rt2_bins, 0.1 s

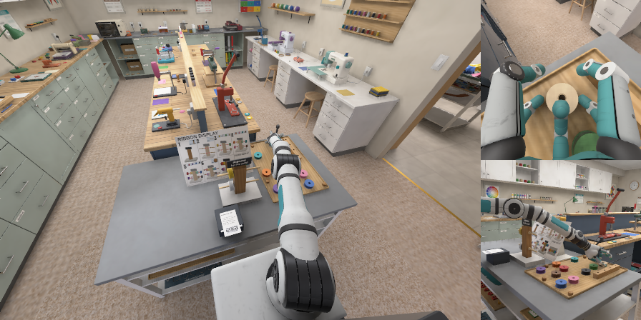R 902 -365 34, 64 -42 -64, -76 -20 -62, 60, tips 0 -53 147, 50 -17 147, 24 33 147, 13 -17 94, -38 -12 147. Base. Camera 22 162 844, 67 -20 -71, -28 -96 0

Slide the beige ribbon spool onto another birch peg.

0 129 128 128 128 128 128 158 128 128 128 128 128 128 128 128 128 128 128 128 128 128 128 128 128 128
